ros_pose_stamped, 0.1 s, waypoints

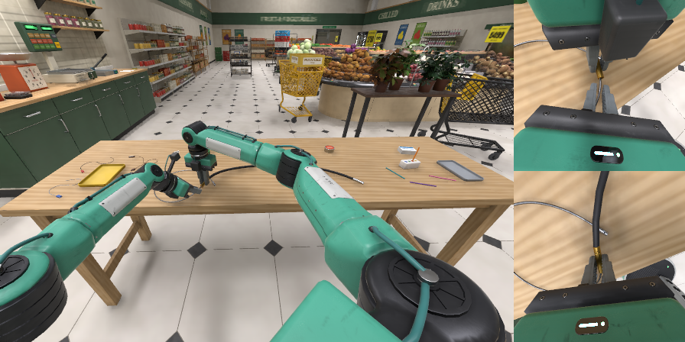R 750 -358 47, 0 -1 -100, -86 -51 0, 11. L 732 -311 37, 11 -72 -69, -99 -15 0, 12. Camera 122 -64 526, 61 -57 -54, -68 -73 0
right_pose: {position: {x: 0.7496, y: -0.3581, z: 0.0470}, orientation: {x: 0.869, y: -0.495, z: 0.002, w: 0.003}}
right_gripper: {position: 0.0114}
left_pose: {position: {x: 0.7324, y: -0.3108, z: 0.0374}, orientation: {x: 0.697, y: -0.597, z: 0.301, w: 0.258}}
left_gripper: {position: 0.0117}

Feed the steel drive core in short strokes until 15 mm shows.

right_pose: {position: {x: 0.7505, y: -0.3572, z: 0.0476}, orientation: {x: 0.869, y: -0.494, z: 0.002, w: 0.003}}
right_gripper: {position: 0.0004}
left_pose: {position: {x: 0.7314, y: -0.2952, z: 0.0333}, orientation: {x: 0.696, y: -0.596, z: 0.304, w: 0.260}}
left_gripper: {position: 0.0419}
